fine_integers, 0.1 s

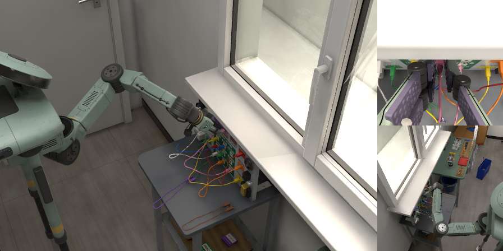R 803 -213 991, 65 -5 -76, -8 -100 0, 11. Base. Camera -63 -1390 2361, 39 63 -68, 84 -54 -1
80342,-21267,99051,29218,-1150,10826,1071,0,0,0

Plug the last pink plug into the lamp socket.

81370,-21447,98851,29104,-1180,10969,0,12,-3,0
